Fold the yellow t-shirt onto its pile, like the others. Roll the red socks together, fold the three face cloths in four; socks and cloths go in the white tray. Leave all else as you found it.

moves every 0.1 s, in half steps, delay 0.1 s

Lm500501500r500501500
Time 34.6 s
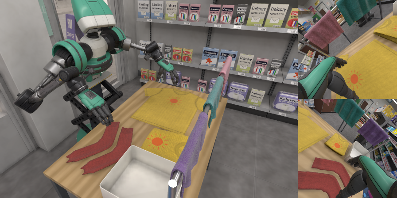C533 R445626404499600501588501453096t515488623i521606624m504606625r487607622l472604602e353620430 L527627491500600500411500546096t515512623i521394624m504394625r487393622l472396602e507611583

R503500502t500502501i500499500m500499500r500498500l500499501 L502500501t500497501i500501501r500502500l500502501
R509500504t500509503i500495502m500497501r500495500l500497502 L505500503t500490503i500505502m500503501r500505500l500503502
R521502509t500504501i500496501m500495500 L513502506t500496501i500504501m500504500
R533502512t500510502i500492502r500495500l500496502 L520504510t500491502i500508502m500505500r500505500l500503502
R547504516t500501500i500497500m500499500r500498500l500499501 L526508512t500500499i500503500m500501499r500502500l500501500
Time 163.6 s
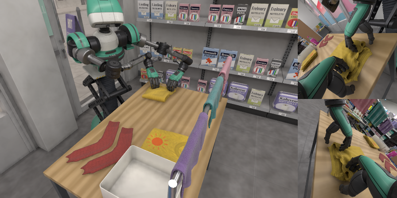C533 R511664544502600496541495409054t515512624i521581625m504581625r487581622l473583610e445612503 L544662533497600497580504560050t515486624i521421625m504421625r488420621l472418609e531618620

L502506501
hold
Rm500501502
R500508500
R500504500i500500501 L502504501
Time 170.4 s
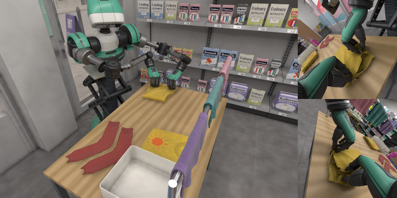C533 R513660540502600497541497409000t515539626i521555626m503553626r487547622l473549609e445611500 L540659530497600498580504560000t515460625i521447626m504447625r488453622l472451609e531618619

R499476494 L495470492501500498500
R499476494503500502500e500484493 L494470491501500498500
R499476494e501478491 L495470492
R499476494e501476491 L494470494501500498500
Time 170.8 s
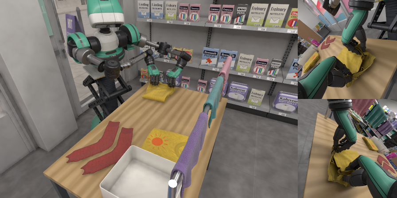C533 R512655539501600498541498409000t515539626i521555626m503553626r487547622l473549609e445609499 L539653529498600498580502560000t515460625i521447626m504447625r488453622l472451609e532616618

R498482496502500501500e501478491 L494476494501500498500
R499482494e501478491 L494478494501500498500
R498488496502500501500e500486493 L496484495
R498492499 L498490496503500499500
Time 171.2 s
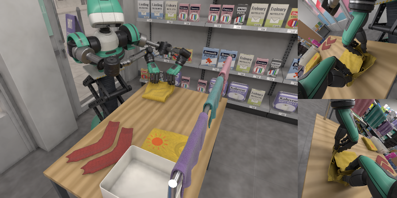C533 R512651538500600499541499409000t515539626i521555626m503553626r487547622l473549609e445604497 L538648528499600499580501560000t515460625i521447626m504447625r488453622l472451609e533615617

R498496499
R500498500 L500498500
hold
hold
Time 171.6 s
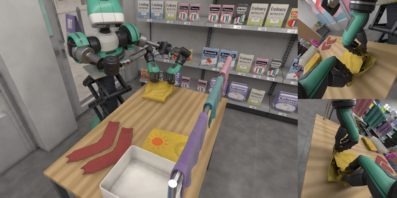C533 R512650537500600500541500409000t515539626i521555626m503553626r487547622l473549609e445603496 L538646527500600500580500560000t515460625i521447626m504447625r488453622l472451609e533615616

hold
R498496499 L499496497
R496490495e500482493 L496490495
R494482491498500499500e499466487 L494482491
R494474487e497464486 L493474488497498501500
R491468485497498498500e496462483 L492466483
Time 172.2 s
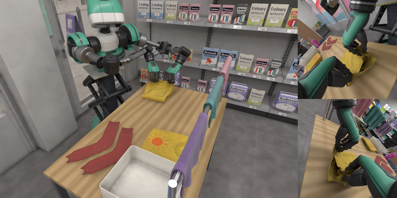C533 R512649537500600500541499409000t515539626i521555626m503553626r487547622l473549609e445600495 L537645526500600500580500560000t515460625i521447626m504447625r488453622l472451609e533614615

R490462482496498500500e493456481 L491462480498498503500
R487460480496498500500e491458480 L489458476
R488456478497498498500e489454481 L491454477498498503500
R487458480495498497500e488452482 L488456478
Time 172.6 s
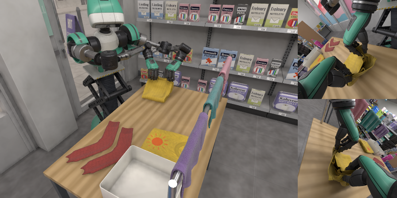C533 R510641533501600497542497409000t515539626i521555626m503553626r487547622l473549609e443592492 L536637522498600499579502561000t515460625i521447626m504447625r488453622l472451609e534613611

R488456478494498498500e486454484 L490454479497498501500
R489458481496498500500e485454486 L490458479498498503500
R490460479496498500500e484450487 L490460479498496503500
R492464483497498498500e484444492 L491462480
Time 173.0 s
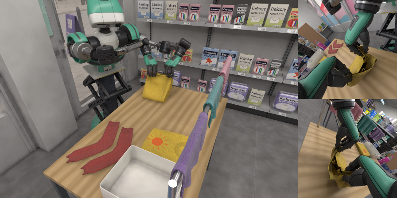C533 R507633528503600493543493410000t515539626i521555626m503553626r487547622l473549609e440582488 L533628518496600497578505562000t515460625i521447626m504447625r488453622l472451609e535611606

R492466483495498497500e483444494 L493464481497498501500
R491466485495496497500e480444494 L493466481496498502500
R489466484494496498500e479446496 L491466480498498503500
R490466482e480460494 L491464480498498503500
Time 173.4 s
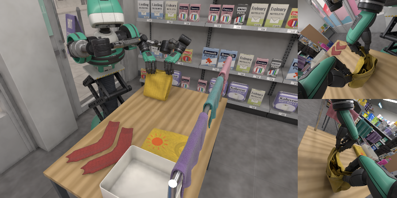C533 R506626525505599490545489411000t515539626i521555626m503553626r487547622l473549609e437571487 L532621514495600496577507564000t515460625i521447626m504447625r488453622l472451609e535609602

R491468485497498498500 L493468481498496503500
R495478490 L496478488
R498492496498498499500
hold
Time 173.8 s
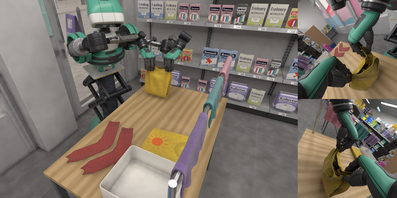C533 R504620521507599488546486412000t515539626i521555626m503553626r487547622l473549609e433565485 L530615510493600494575509565000t515460625i521447626m504447625r488453622l472451609e535607598

hold
hold
hold
hold
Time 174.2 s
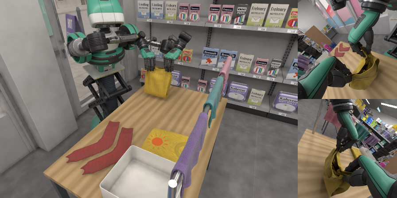C533 R504620521506599488547486413000t515539626i521555626m503553626r487547622l473549609e433565485 L530615510493600494575509565000t515460625i521447626m504447625r488453622l472451609e535607598

hold
hold
hold
hold
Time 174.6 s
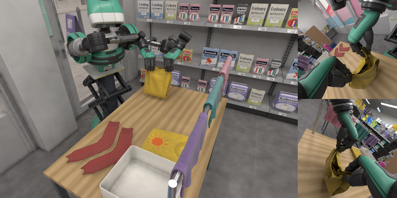C533 R504620521506599488547486413000t515539626i521555626m503553626r487547622l473549609e433565485 L530615510493600494575509565000t515460625i521447626m504447625r488453622l472451609e535607598

hold
hold
hold
hold
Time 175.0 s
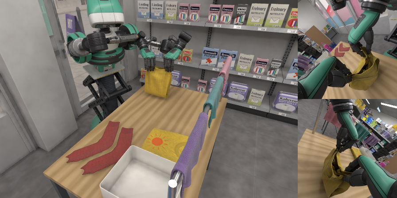C533 R504620521506599488547486413000t515539626i521555626m503553626r487547622l473549609e433565485 L530615510493600494575509565000t515460625i521447626m504447625r488453622l472451609e535607598

hold
hold
hold
hold
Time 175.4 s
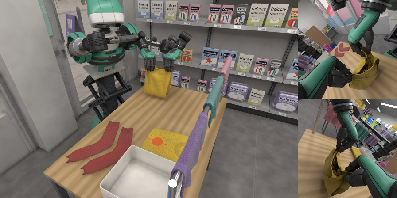C533 R504620521506599488547486413000t515539626i521555626m503553626r487547622l473549609e433565485 L530615510493600494575509565000t515460625i521447626m504447625r488453622l472451609e535607598

hold
R498494499 L498494499
R498488499498498499500 L498488499500498500500
R496478495498494499500 L498478499499494502500
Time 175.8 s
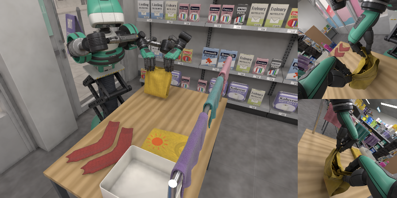C533 R504620521506599488547486413000t515539626i521555626m503553626r487547622l473549609e433565485 L530615510493600494575509565000t515460625i521447626m504447625r488453622l472451609e535607598

R495470492497492498500 L500472500497492501500
R493464488497492498500 L500466500497490501500
R493462488497490498500 L498464499496488502500
R493464486497490498500 L498464499498486503500
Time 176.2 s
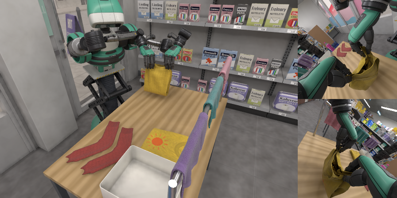C533 R504615520508599486550484415000t515539626i521555626m503553626r487547622l473549609e430563483 L530610510492599493572511569000t515460625i521447626m504447625r488453622l472451609e536605598

R493466486497488498500 L498466499498486503500
R491472485498488499500 L498472499499486502500
R491478485498488499500 L497478498497488501500
R491484485498488499500e472490484 L497484498497488501500
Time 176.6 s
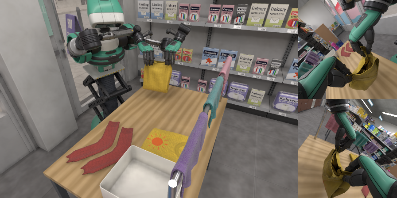C533 R502608516511598485557482420000t515539626i521555626m503553626r487547622l473549609e425561480 L530603510491599490565513575000t515460625i521447626m504447625r488453622l472451609e536604599

R492488483498488499500 L494490498497486501500
R490492482500486500500 L492492497499484502500
R489494481500486500500 L491494496499482502500
R488494478500484500500 L489494495499482502500
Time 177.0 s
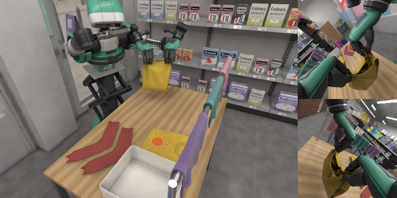C533 R501606513512598485564481425000t515539626i521555626m503553626r487547622l473549609e419560476 L529601509492599488557515581000t514460625i521447626m504447625r488453622l472451609e536603601

R489494476498484499500 L486494496497482501500e504496519
R487494475500482500500 L484494495497480501500
R487494472500480500500 L483494496497478501500
R485492471500480500500 L482492495497478501500
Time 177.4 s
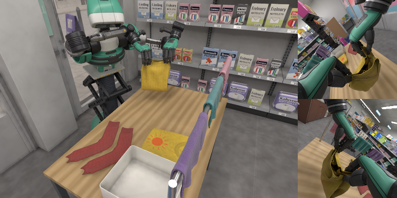C533 R498605508514598487572480433000t515539626i521555626m503553626r487547622l473549609e412562471 L527600508493599486546516587000t514460625i521447626m504447625r488453622l472451609e537603604

R485494471498480499500e451508480 L479494496499478502500
R485494471498480499500 L479494496499478502500
R485494471500480500500 L478496493497476501500
R485496469500480500500 L478494493498476499500
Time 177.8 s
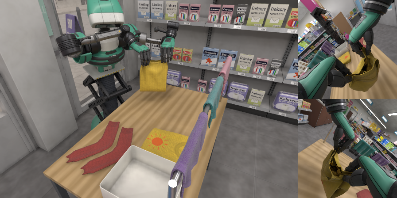C533 R496603503516598488580480444000t515539626i521555626m503553626r487547622l473549609e401564467 L523599507494598484531518593000t514460625i521447626m504447625r488453622l472451609e537602606

R485496469500480500500 L477494495498476499500
R485496469500478500500 L477494495498476499500
R485496471500478500500 L475496494497478501500
R485496471501480498500 L475496494499478502500
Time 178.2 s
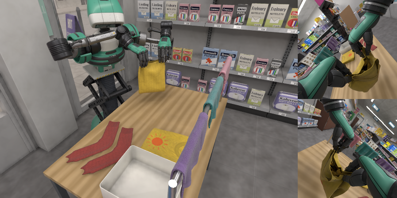C533 R493603496518598491588480457000t515539626i521555626m503553626r487547622l473549609e391568464 L518598506497598481515519597000t514460625i521447626m504447625r488453622l472451609e537601607

R487496472501482498500 L477496495500478500500
R487496472500482500500 L477496495498478499500
R487496472500482500500 L478496493498480499500
R487496475500482500500 L480498494500482500500
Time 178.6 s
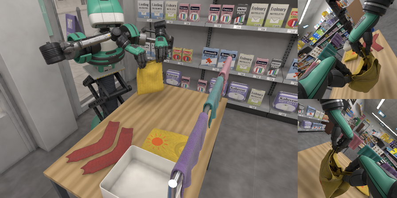C533 R490602491519598494593480469000t515539626i521555626m503553626r487547622l473549609e382572462 L514597504500598480500520598000t514460625i521447626m504447625r488453622l472451609e537600605

R489498476500484500500e467506500 L479498496500482500500
R490498479500486500500 L482496495498482499500
R490496479498488499500 L483496496498484499500
R492498483500488500500 L483498496500486500500
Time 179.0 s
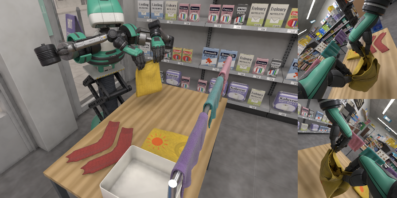C533 R488602486520598496596480480000t515539626i521555626m503553626r487547622l473549609e376574462 L510597503503598480487520597000t513460625i521448626m504447625r488453622l472451609e537599602

R494498484500488500500 L485498497500488500500
R494498487500490500500 L489498498498490499500
R495498490500494500500 L492500497500494500500
R496498495500496500500 L494498498500496500500
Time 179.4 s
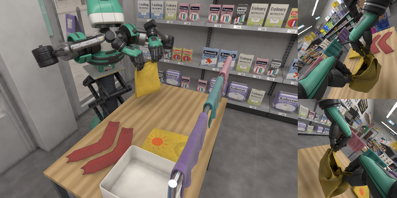C533 R486602483520598497597479488000t516539626i521555626m503553626r487547622l473549609e372575462 L507597502505598480479521595000t513460625i521448626m504447625r488453622l472451609e537599599

R498500496 L496498500500496500500
R498500499500498500500
hold
hold
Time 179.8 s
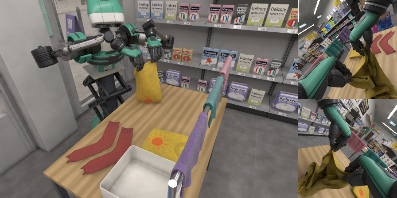C533 R486602482520598498597479490000t516539626i521555626m503553626r487547622l473549609e372576462 L506597502505598480476521595000t513460625i521448626m504447625r488453622l472451609e537598598

hold
hold
hold
hold
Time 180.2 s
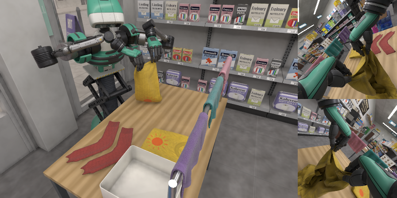C533 R486602482520598498597479490000t516539626i521555626m503553626r487547622l473549609e372576462 L506597502505598480476521595000t513460625i521448626m504447625r488453622l472451609e537598598

hold
hold
hold
hold
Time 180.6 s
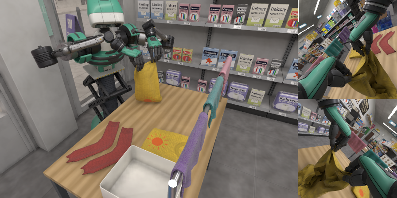C533 R486601482520598498597479490000t516539626i521555626m503553626r487547622l473549609e372576462 L506597502505598480476521595000t513460625i521448626m504447625r488453622l472451609e537598598

hold
hold
hold
hold
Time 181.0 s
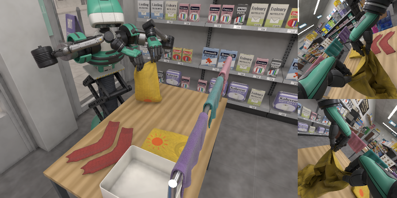C533 R486601482520598498597479490000t516539626i521555626m503553626r487547622l473549609e372576462 L506597502505598480476521595000t513460625i521448626m504447625r488453622l472451609e537598598

hold
hold
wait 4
R501498498 L503500499
R505498496 L507500497
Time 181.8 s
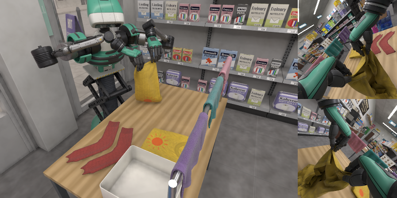C533 R486601482520598498597479490000t516539626i521555626m503553626r487547622l473549609e372576462 L506597502505598480476521595000t513460625i521448626m504447625r488453622l472451609e537598598

R513498494 L514498493
R518498490499502497500 L521498490498502499500
R525496487 L526498486
R527496484499502497500 L530500483497502501500
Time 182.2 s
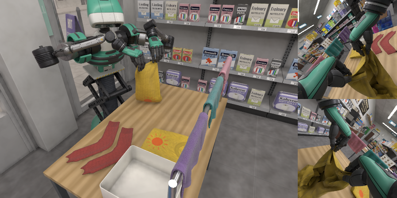C533 R488601480521598498597479490000t516539626i521555626m503553626r487547622l473549609e373576462 L509596501505598479477521595000t513460625i521448626m504447625r488453622l472451609e537598598

R532496483499504497500 L536500481497502501500
R534496481 L540500478
R536496481499504497500 L540498478498502499500
R537496479499504497500e529496500 L541498477497502498500
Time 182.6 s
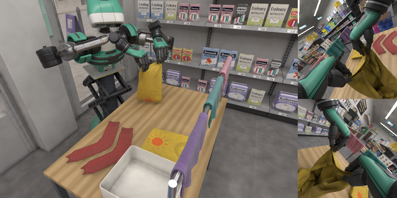C533 R494601477522597497597478488000t516539626i521555626m503553626r487547622l473549609e379576462 L516597497505597478478523595000t513460625i521448626m504447625r488453622l472451609e537599598

R537498479499504497500e532490502 L541500477496502500500
R539496480499504497500 L541500477496502500500e501496498
R536498481499504497500 L540498478
R534498481498504496500 L539498480497500498500
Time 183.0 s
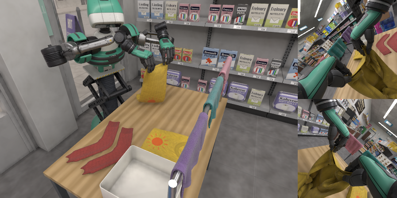C533 R502600473524597496596476485000t516539626i521555626m503553626r487547622l473549609e385575462 L524596492505597476479525595000t513460625i521448626m504447625r488453622l472451609e537600597

R532500480499504494500 L535502479
R532502480499506494500 L535504479497500498500
R535508479500506496500 L537508479496500500500
R536512478498506496500 L538512477496500500500
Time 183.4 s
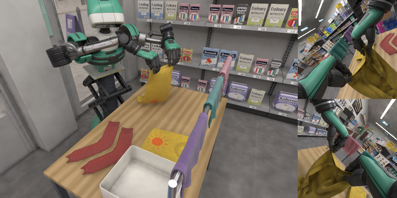C533 R509600469526596495595473482000t516539626i521555626m503553626r487547622l473549609e390575462 L532597487506596474480526594000t513460625i521448626m504447625r488453622l472451609e537599595

R537516476498508496500 L540518476496500500500
R537518476499508494500 L538520474494500498500
R536522473499508494500 L540522476
R535524475499508494500e526508505 L537524476494500498500
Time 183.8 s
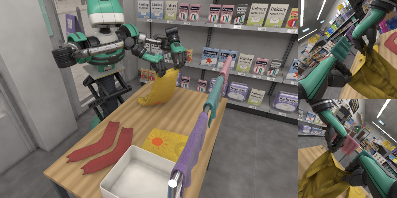C533 R517604464528596493593471478000t515539626i521555626m503553626r487547622l473549609e396577462 L540600482506596471480529593000t513459625i521448626m504447625r488453622l472451609e536601594

R535524475499510494500e527504506 L535528475
R532526476498510496500 L534528477497500498500
R531528477498508496500 L531528477497498498500
R529526478498506496500 L529528478496498500500
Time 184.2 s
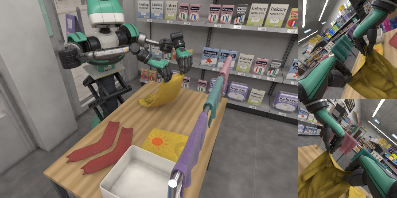C533 R524609459531595491591468472000t515539626i521555626m503553626r487547622l473549609e402578463 L547605477506595469481532593000t513459625i521448626m504447625r488453622l472451609e535604591

R525526480499506497500 L525528480
R521526482499506497500 L522528484498500499500
R517526485498506499500 L517528485
R514528485500506500500 L515530484
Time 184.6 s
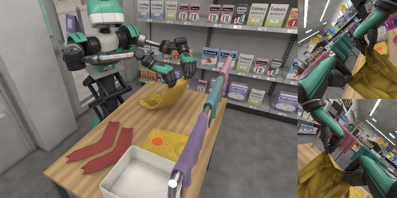C533 R530615454532594489589466469000t515539626i521555626m503553626r487547622l473549609e407582465 L553611473507594467480534592000t513459625i521448626m504447625r488453622l472451609e534606589

R514532485 L515532484
R514536483500504500500 L514536485500500500500
R513538484500504500500 L513540484
R513540484499506502500 L513542484
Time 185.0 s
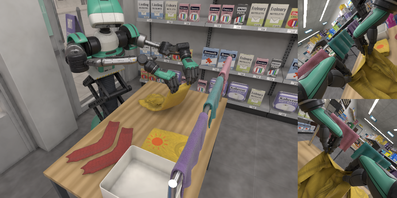C533 R533621451531594488588466466000t515539626i521555626m503553626r487547622l473549609e410585466 L556618469507594467480534592000t513459625i521448626m504447625r488453622l472451609e533608586

R513540484e516510508 L511542483503500499500
R511542486502504501500 L510542485
R507540485502504501500 L509540487
R508540488502504501500 L509542487502500501500
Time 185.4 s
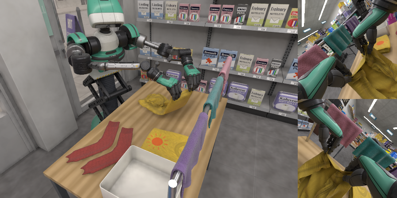C533 R535630448530595487587467463000t515539626i521555626m503553626r487547622l473549609e414587467 L559626466507595468480533592000t513459625i521448626m504447625r488453622l472451609e531610583

R508536488499504502500 L508536488
R508532488 L508534488
R507528490499502502500 L505528492
R504524493 L504522493501500498500
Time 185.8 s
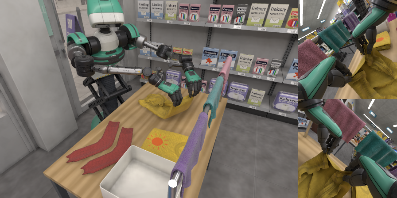C533 R537637445529595487587469461000t515539626i521555626m503553626r487547622l473549609e417591469 L560634463506595469480532593000t513459625i521448626m504447625r488453622l472451609e529612580

R503516495500502500500 L502514494
R501510498 L502510497
hold
R500500500
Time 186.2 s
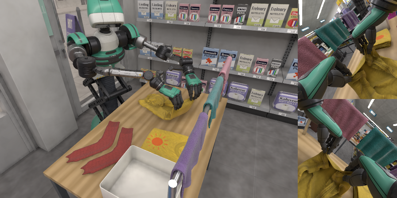C533 R537641444528595487586469460000t515539626i521555626m503553626r487547622l473549609e418593469 L561638462507595469480531593000t513459625i521448626m504447625r488453622l472451609e528613578

hold
L499500502502500501500
R499498502502500501500
hold
L500498500
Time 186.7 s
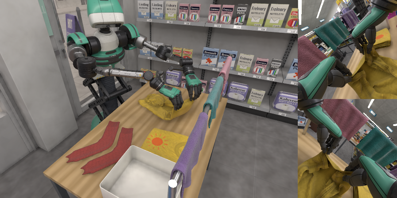C533 R537642444528595487586469460000t515539626i521555626m503553626r487547622l473549609e418593470 L561639462507595470480531593000t513459625i521448626m504447625r488453622l472451609e528613578

hold
R498498499 L497496501
R496494500 L494494501
R492488502 L492490505500502500500e506492506
R487482506 L487484506
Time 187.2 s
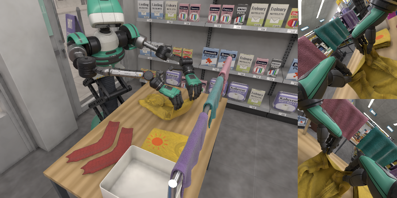C533 R537641444528595487586470460000t515539626i521555626m503553626r487547622l473549609e418593469 L561638462506595470480531593000t513459625i521448626m504447625r488453622l472451609e528613578

R483478508501500503500 L483476508502504501500
R478476508501502503500 L477476509
R478472508501502503500 L475474510502504501500
R475472510 L472474510503504499500
